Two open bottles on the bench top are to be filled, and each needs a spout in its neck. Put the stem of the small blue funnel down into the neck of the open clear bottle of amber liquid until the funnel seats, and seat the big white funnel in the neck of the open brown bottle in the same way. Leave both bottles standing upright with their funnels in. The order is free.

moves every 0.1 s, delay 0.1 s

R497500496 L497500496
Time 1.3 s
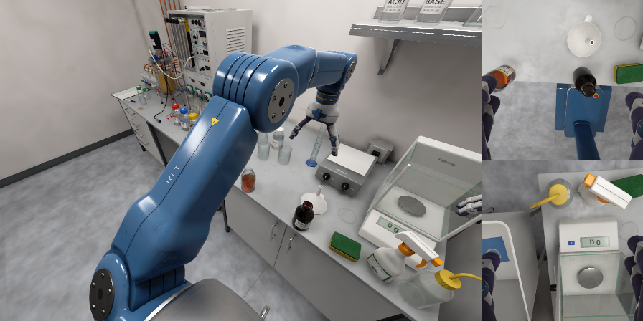C542 R641591295500600501427500569126t500425646i512574647m488574647e582523232 L559591373501600501573500431126t500575645i512426647m488426647e500523310

L497500497
R497500497e514532515 L497505497e515532515
Re514537515 L497510497e514537515
Re514541515 L497514497e514541515
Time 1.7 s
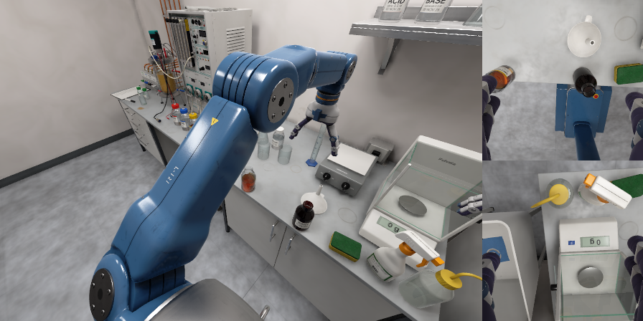C542 R641589295501600501427500569126t500425646i512574647m488574647e582522232 L559591373501600501573500431126t500575645i512426647m488426647e500523310

R495502495e514544515 L497516497e514544515
Re514545515 L497517497e514545515
R495503495499500501500e516548517 L497517497e514544515
R494504495e516548517 L497516497e514543514
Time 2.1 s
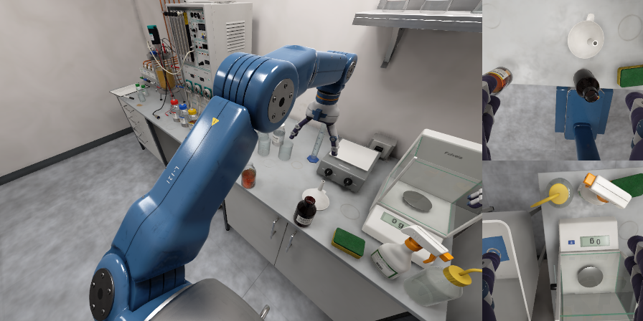C542 R641582296501600501427500569126t500425646i512574647m488574647e581522232 L559591373500600500573500431126t500575645i512426647m488426647e500523310

R494505494e516546517 L498515497e514541514
Re516543517 L497511497e514538514
L497507497e514534514
R494505494 Le513529514
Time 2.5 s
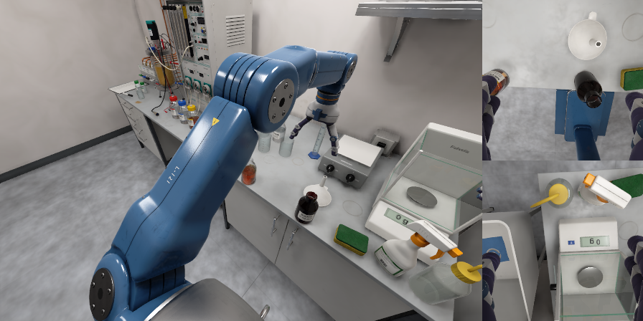C542 R641576296501600501427500569126t500425646i512574647m488574647e582523233 L559591373500600500573500431126t500575645i512426647m488426647e500523310

hold
hold
hold
L503506496499495496500t500488500i500512500m500512500
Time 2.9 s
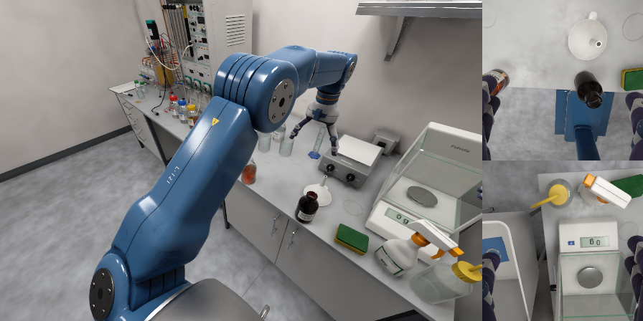C542 R641576296500600501427500569126t500425646i512574647m488574647e582524233 L560591373500600500573500431126t500575645i512426647m488426647e500524310

L508513495497490491500
L512517494495487488500t500489500i500511500m500511500
L516520494494483486500t500493499i500510499m500510499
L519524494492480485500t500494500i500511500m500511500
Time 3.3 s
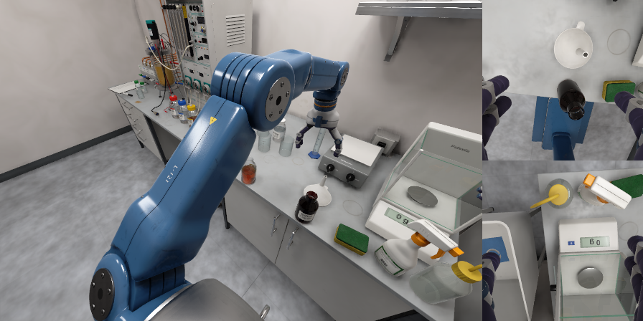C542 R641576296500600501427500569126t500425646i512574647m488574647e582524233 L565597372514599496582486444107t500563646i512439647m488439647e499524311

L520527494491478483500t500494500i500511500m500511500
L519532494492479484500t500494500i500505500m500505500
L517536495493482487500t500493500i500505500m500505500
L511538497495487491500t500492500i500505500m500505500
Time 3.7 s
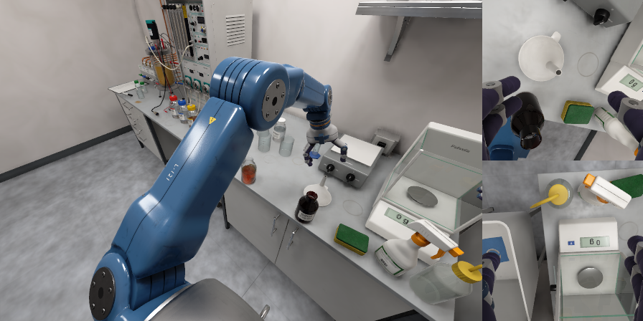C542 R641576296500600501427500569126t500425646i512574647m488574647e582524233 L575610370538592492589462474089t500555646i512449647m488449647e498525314

L505537498497493494500t500500501i500503500m500503500
L501533498499497497500t500488500i500513500m500513500
L499529498t500498500i500501500m500501500
L499524498t500497499
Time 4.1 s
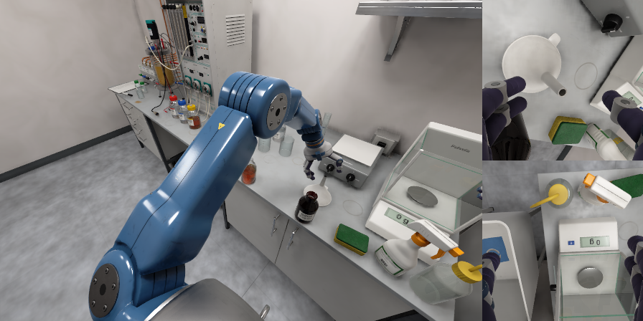C542 R641576296501600501427500569126t500425646i512574647m488574647e582524233 L578626370545589493588454485073t500547646i512457647m488457647e501531318

L498517498
L498509498
hold
hold
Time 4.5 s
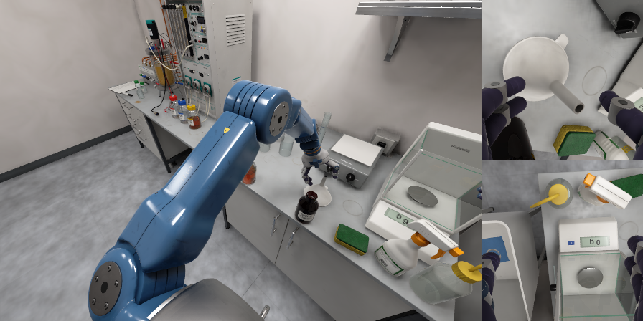C542 R641576296501600501427500569126t500425646i512574647m488574647e582524233 L578633370545589493588454485076t500547646i512454647m488454647e502536320

hold
hold
hold
L498498497
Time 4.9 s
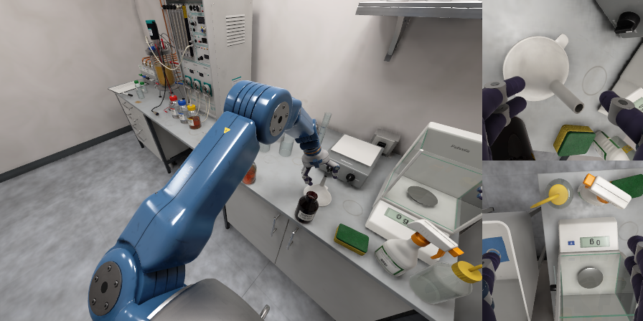C542 R641576296500600501427500569126t500425646i512574647m488574647e582524233 L578633370545589493588454485076t500547646i512454647m488454647e503536320

hold
hold
hold
L500505497500501500500
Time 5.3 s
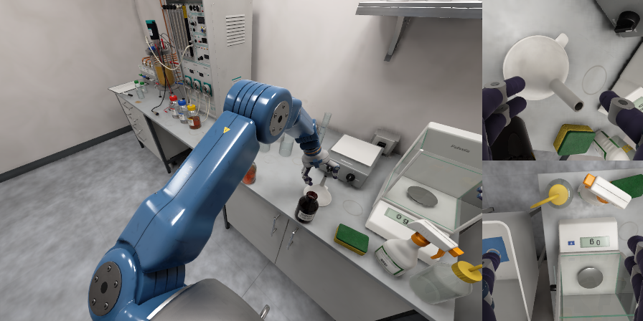C542 R641576296500600501427500569126t500425646i512574647m488574647e582524233 L578632370545589493588454485076t500547646i512454647m488454647e502535319

L501511497
L501517497
L501519497500500500500
L502516497
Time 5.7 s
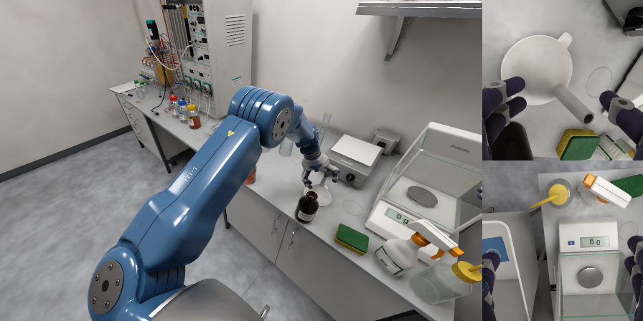C542 R641576296501600501427500569126t500425646i512574647m488574647e582524233 L579638369545589492588455484076t500547646i512454647m488454647e504538320

L505508497
L508502496
L511499494
L516498493
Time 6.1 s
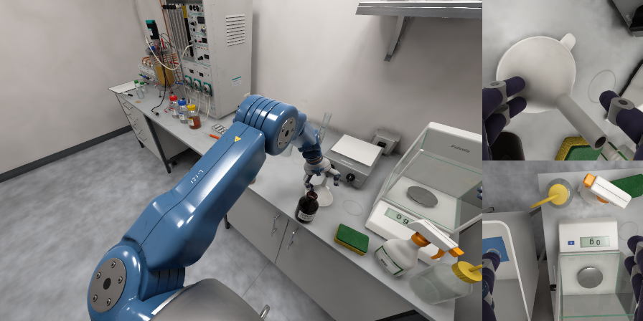C542 R641576296501600501427500569126t500425646i512574647m488574647e582524233 L582642368544589492588455484076t500547646i512454647m488454647e507543320

L521498493
R495504494 L524499493
L524499492
L521500491499500500500
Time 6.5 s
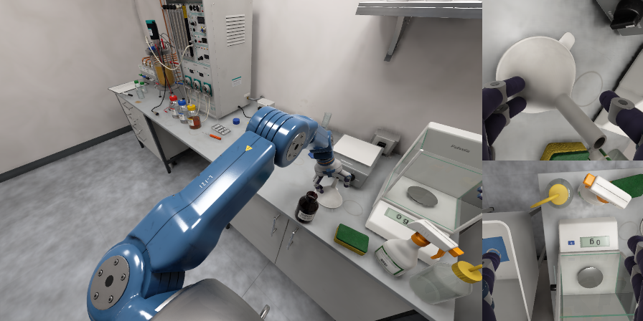C542 R641576296501600501427500569126t500425646i512574647m488574647e582523233 L593642367544589492588455484076t500547646i512454647m488454647e512548318

L516502490
L510503490499500500500
L503501492
L498502492
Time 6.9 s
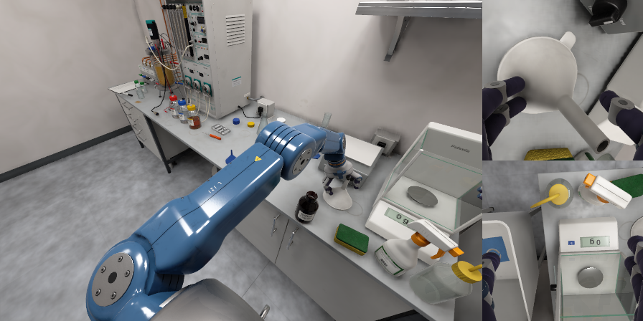C542 R641576296501600501427500569126t500425646i512574647m488574647e582523233 L601642365544590491588456485076t500547646i512454647m488454647e517555317

hold
hold
hold
L490492493t500495500i500506500m500506500
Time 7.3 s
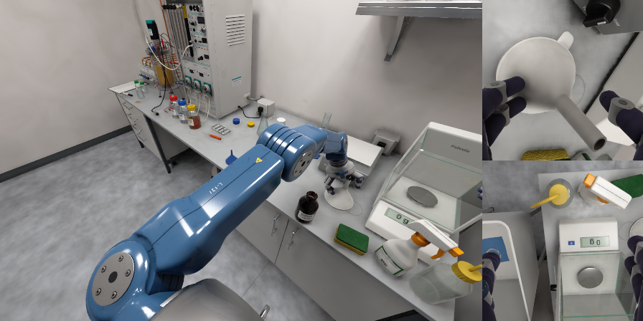C542 R641576296501600501427500569126t500425646i512574647m488574647e582523233 L602642365544589492588455485076t500547646i512454647m488454647e517556317

L489479494t500489500i500512500m500512500
L489468493i500512500m500512500
L490463491t500497500i500502500m500502500
L491457492499501501500t500485497i500511498m500511498
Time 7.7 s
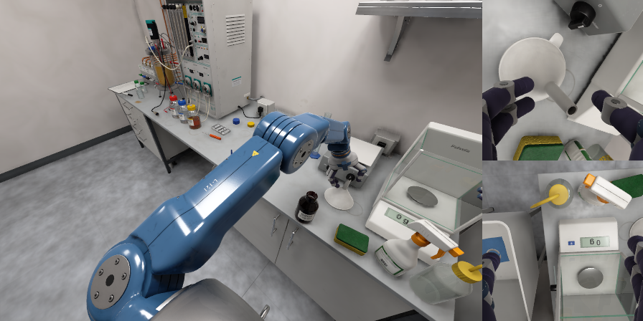C542 R641576295500600501427500569126t500425646i512574647m488574647e582524233 L601629366545589492588455485057t500538646i512464647m488464647e516550316

L493454493500503499500t500495499i500504499m500504499
L493458496502509493500t500482496i500515497m500515497
L493466500505515488500t500504501i500498501m500498501
L493480502507518485500
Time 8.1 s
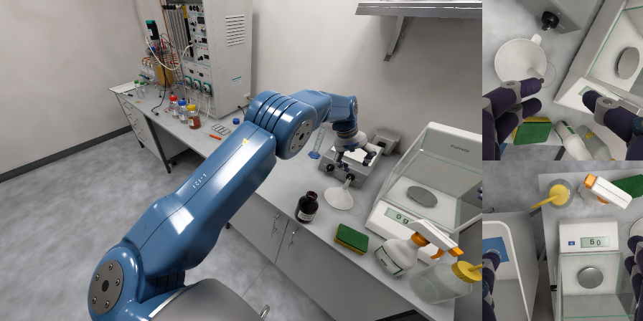C542 R641576296500600501427500569126t500425646i512574647m488574647e582524233 L600609366551586491582449475036t500526643i512473645m488473645e511538313

L493496502508518484500
L494504503509517484500
L494506503509516484500
L493508502510515484500
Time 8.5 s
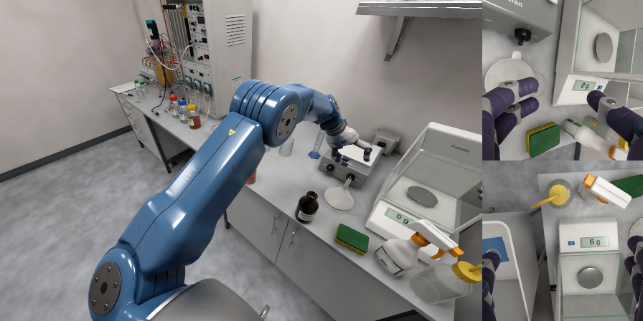C542 R641576295500600501427500569126t500425646i512574647m488574647e582524233 L599607368566573486559437449050t500534645i512468647m488468647e505535316

L492509502511513484500
L492510501511512484500
L492511500512512484500
L492512500513511484500
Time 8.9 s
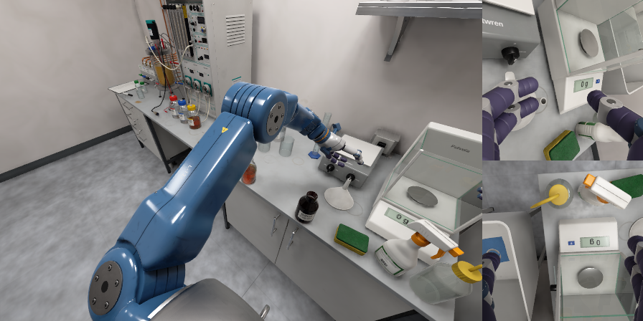C542 R641576296500600501427500569126t500425646i512574647m488574647e582524233 L597611370579559482532436430050t500534645i512467647m488467647e501537322

L491511500513510483500
L490512499514510483500
L489512499515509483500
L489512498516508482500
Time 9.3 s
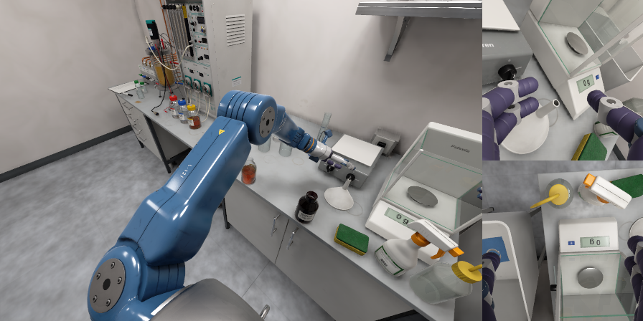C542 R641576296500600501427500569126t500425646i512574647m488574647e582524233 L594616370589541479505448415050t500534645i512467647m488467647e498542327

L489513497517507481500
L489514496518506480500
L489514496517505480500
L491514495517504482500
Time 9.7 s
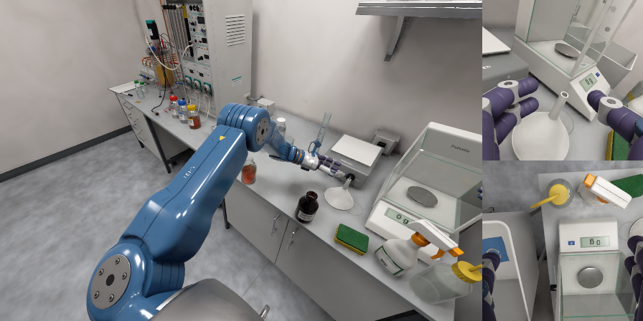C542 R641576296500600501427500569126t500425646i512574647m488574647e582523233 L590622370595520478484472405050t500534645i512467647m488467647e497551332

L494515494516503483500
L500517493513502486500
L507518492510501490500
L511516492505500495500
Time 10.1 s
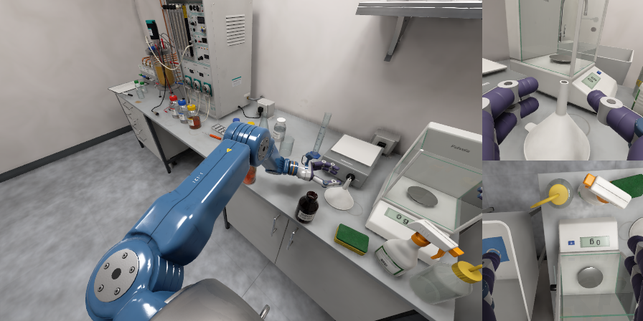C542 R641576296501600501427500569126t500425646i512574647m488574647e582523233 L590629368597503476476498403050t500534645i512467647m488467647e499564334

L511511494
L506505495
hold
hold
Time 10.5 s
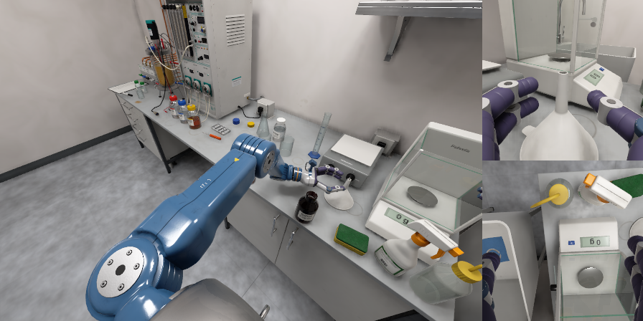C542 R641576296501600501427500569126t500425646i512574647m488574647e582523233 L594634366597501476476501403050t500534645i512467647m488467647e502572333

hold
L498499499
hold
L500500497500500501500t500496500i500505500m500505500
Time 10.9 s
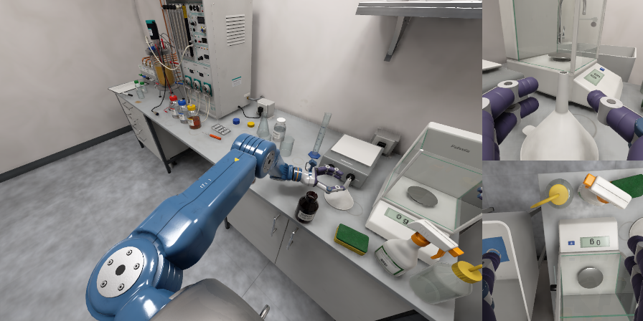C542 R641576296501600501427500569126t500425646i512574647m488574647e582524233 L594634366597501476476501403050t500534645i512467647m488467647e503572333

L503502496499499501500
L507504495499499501500t500496500i500505500m500505500
L511506495t500496500i500505500m500505500
L510505495t500496500i500505500m500505500
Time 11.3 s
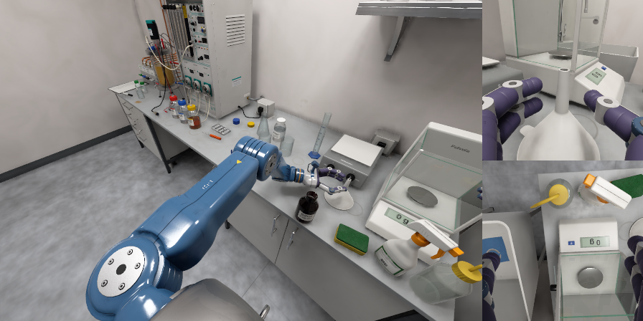C542 R641576296501600501427500569126t500425646i512574647m488574647e582524233 L597635366597502477477500403042t500530645i512472647m488472647e504573332

L505503495t500496500i500505500m500505500
L502501496t500496500i500505500m500505500
Lt500496500i500505500m500505500
Lt500496500i500505500m500505500
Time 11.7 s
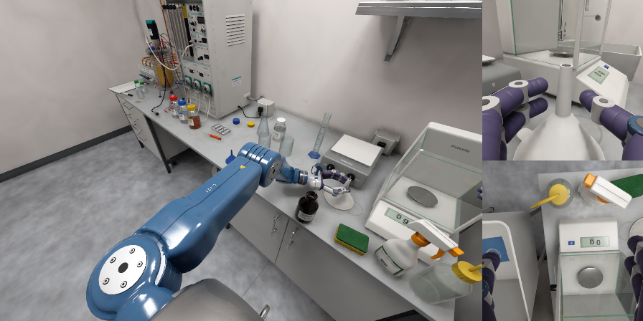C542 R641576296501600501427500569126t500425646i512574647m488574647e582523233 L600637365597502477477500403031t500526645i512478647m488478647e506577330

Lt500496500i500505500m500505500
Lt500496500i500505500m500505500
Lt500496500i500505500m500505500
Lt500496500i500505500m500505500
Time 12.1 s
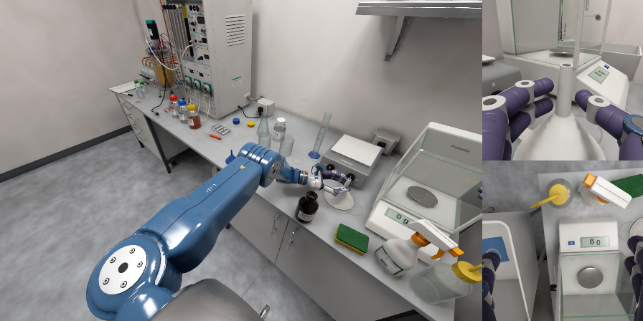C542 R641576296501600501427500569126t500425646i512574647m488574647e582524233 L600637365597502477477500403021t500521645i512483647m488483647e506577330

Lt500496500i500505500m500505500
L497498497t500496500i500505500m500505500
Lt500501500i500505500m500500499
Lt500494498i500504498m500505498
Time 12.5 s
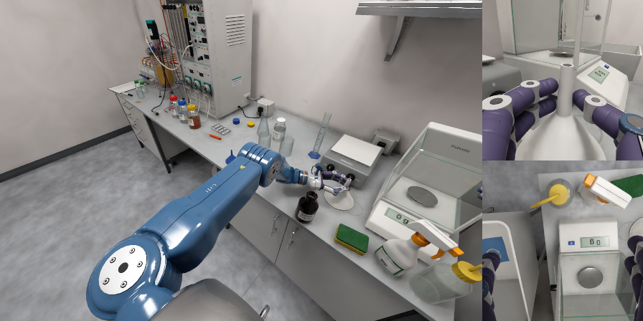C542 R641576296500600501427500569126t500425646i512574647m488574647e582524233 L600637365597502477477500403015t500519646i512488647m488487647e506577330

Lt500487495i500508496m500510496
Lt500481492i500511494m500513495
L497493497t500483493i500512495
L497485498499500500500m500513495
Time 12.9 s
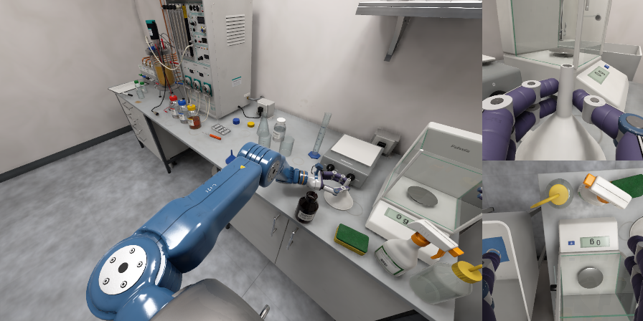C542 R641576296500600501427500569126t500425646i512574647m488574647e582524233 L600637365597502477477499403011t500517645i512489646m488488646e506577330

L495478502495500502500
L492475507487499506500i500512495
L489474512481497509500
L485475516476496511500
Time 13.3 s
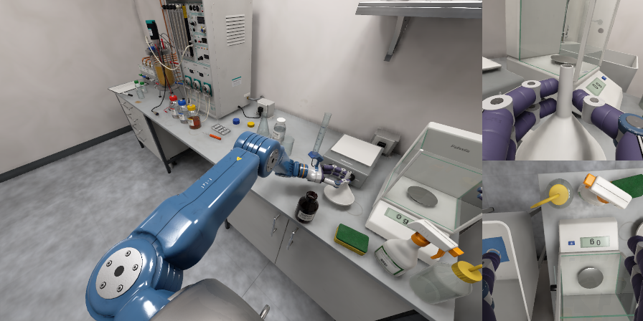C542 R641576295500600501427500569126t500425646i512574647m488574647e582524233 L598628368598504478479485403011t500517645i512489646m488488646e504569331

L483482517473495513500
L482488518472493515500
L482495516473493516500
L481498516473492517500
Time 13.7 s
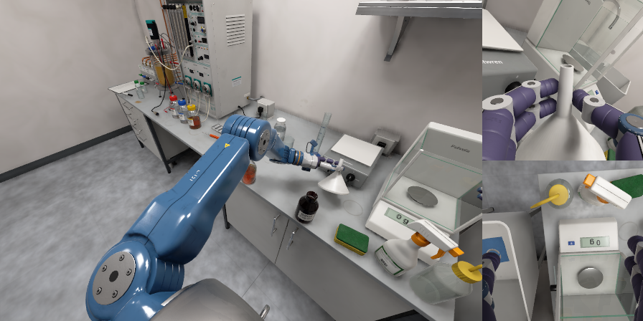C542 R641576295500600501427500569126t500425646i512574647m488574647e582524233 L592622376597516483494445417011t500517645i512489646m488488646e498559333

L480501515474491518500
L479504514474489518500
L478506514474488518500
L477509512476488518500
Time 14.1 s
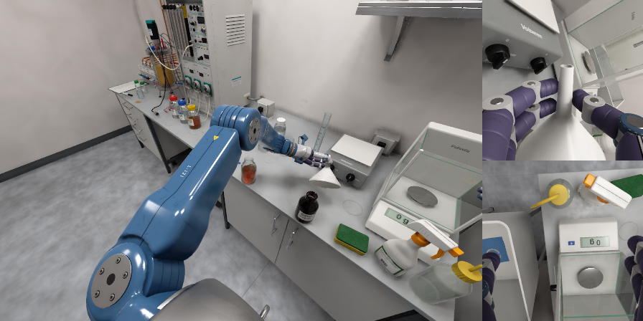C542 R641576296500600501427500569126t500425646i512574647m488574647e582524233 L584625384593535486523419446011t500517645i512489646m488488646e492553335

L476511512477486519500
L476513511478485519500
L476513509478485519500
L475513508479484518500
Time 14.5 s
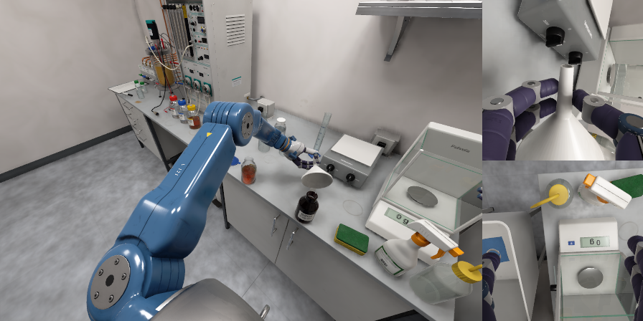C542 R641576296500600501427500569126t500425646i512574647m488574647e582524233 L574631390582555488553417483011t500517645i512489646m488488646e488551336

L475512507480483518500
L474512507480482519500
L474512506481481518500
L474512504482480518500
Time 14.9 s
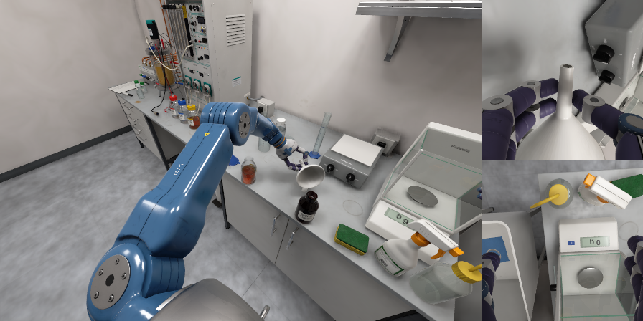C542 R641576296501600501427500569126t500425646i512574647m488574647e582524233 L564637394568572488573435522003t500512643i512492645m488491645e487551337

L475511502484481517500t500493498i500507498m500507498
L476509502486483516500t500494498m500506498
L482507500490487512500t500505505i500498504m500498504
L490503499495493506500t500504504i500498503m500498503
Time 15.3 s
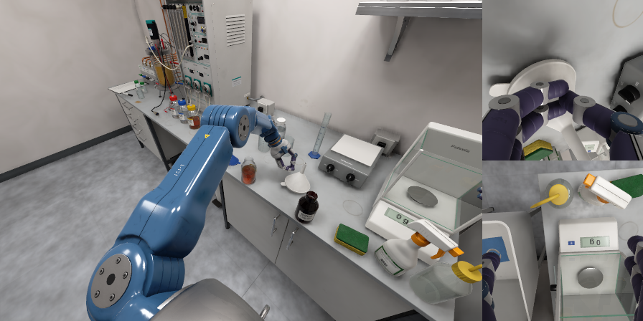C542 R641576296501600501427500569126t500425646i512574647m488574647e582524233 L554642396553584486575462554000t500505641i512498644m488498644e486554338

Lt500502503
L497498497t500498502
Lt500501500i500495500m500495500
L495496497503502498500t500514500i500483500m500483500
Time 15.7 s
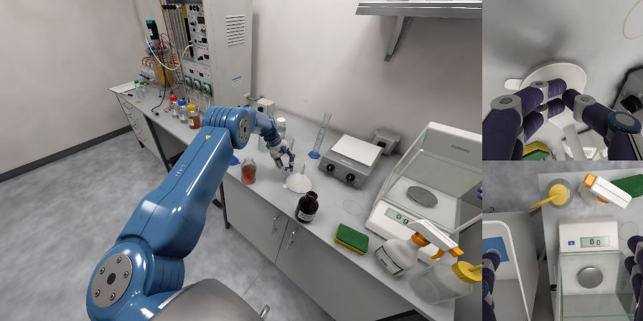C542 R641576296501600501427500569126t500425646i512574647m488574647e582524233 L553643396550585485574466558000t500508646i512496646m488495646e487555338

L493494498507506495500t500527500i500472500m500472500
L491491498511510492500
R494503494500500500500 L491489497514513490500
L491488497516514489500
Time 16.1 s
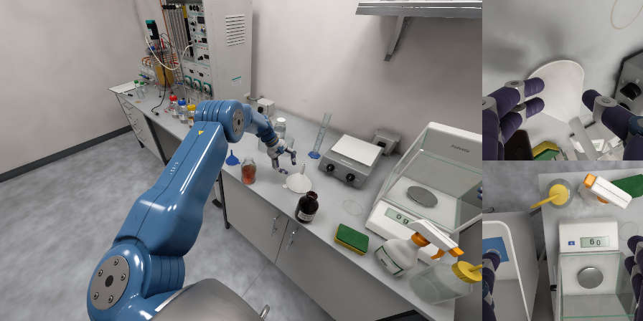C542 R641576295500600501427500569126t500425646i512574647m488574647e582524233 L551641396556582489577453544044t500531646i512471647m488471647e483551338

L492488496518514488500
L493488495519514488500
L493488494520514489500
L493489494520512489500
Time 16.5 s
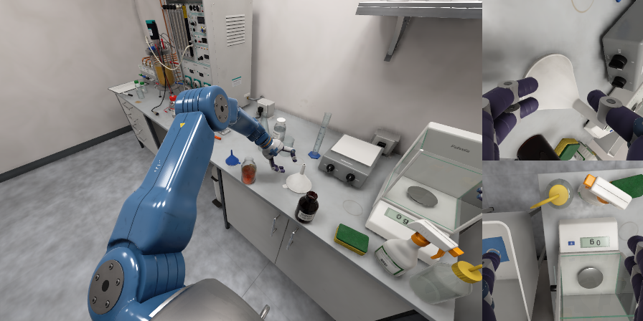C542 R641576295501600501427500569126t500425646i512574647m488574647e582523233 L549636395569573497573432512050t500534646i512467646m488467646e474544338

L494490494519511490500
L495491493520510491500
L496491492520509491500
L497491492519509492500
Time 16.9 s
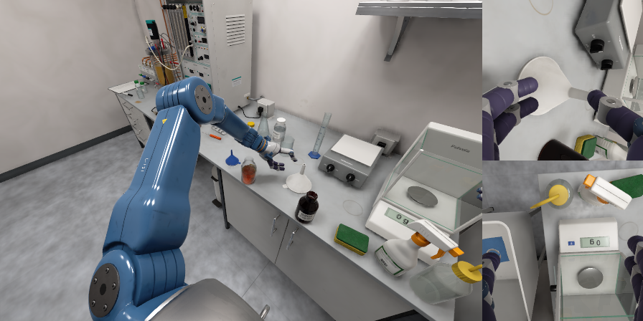C542 R641576295501600501427500569126t500425646i512574647m488574647e582523233 L548632392579562505561424479051t500534646i512467646m488467646e465540338

L498492492519508493500
L498494492519507493500
L498495492519506493500
L499495492520505493500
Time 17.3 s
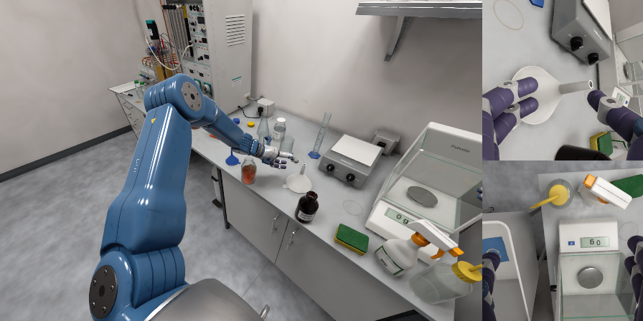C542 R641576295501600501427500569126t500425646i512574647m488574647e582523233 L549629389586550511549428451051t500534646i512467646m488467646e460539338

L499495492520505494500
L499496492520504494500
L499496492521503494500
L499498491523502494500
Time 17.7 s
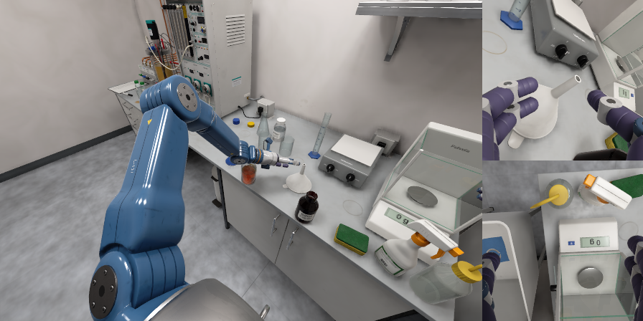C542 R641576295501600501427500569126t500425646i512574647m488574647e582523233 L550627386591538518538441429051t500534646i512467646m488467646e457540338

L499499491524501493500
L499500492524499494500
L500501492526498494500
L500502492525497495500
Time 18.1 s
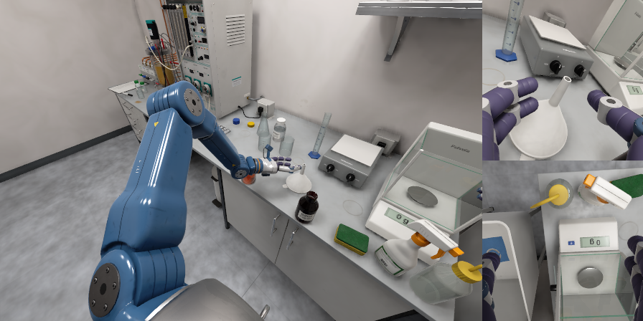C542 R641576295501600501427500569126t500425646i512574647m488574647e582523233 L550627383594521528534467412051t500534646i512467646m488467646e459543339

L501503492524496496500
L505506495521496497500
L509511499518497498500
L511513502511498498500
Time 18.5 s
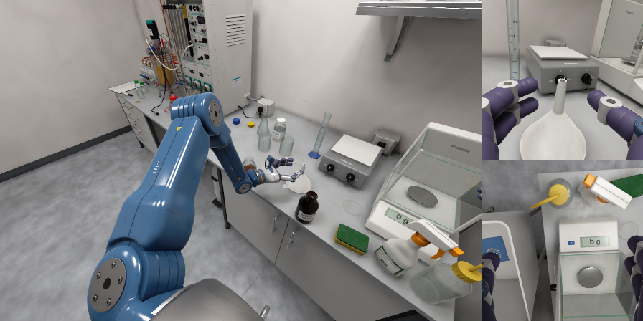C542 R641576295501600501427500569126t500425646i512574647m488574647e582523233 L553629381593504537538496407051t500534646i512467646m488467646e470549341

L512512503
R495503495 L508508502
hold
hold
